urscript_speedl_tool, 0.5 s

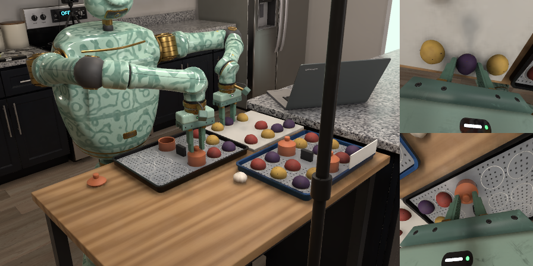R -28 524 1133, 0 100 0, -87 0 -49, 28. L 91 569 1471, 1 100 0, -76 0 -65, 45. Base. Camera 596, -1 39 92, 100 3 0

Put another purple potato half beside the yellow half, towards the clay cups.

speedl(in_tool([0.001, -0.001, -0.023, 0.00, 0.00, 0.00]), a=5) # right
rq_move(126) # right
speedl(in_tool([0.000, -0.001, -0.019, 0.00, 0.00, 0.00]), a=5) # left
rq_move(156) # left
set_base([0.000, 0.000, 0.000])
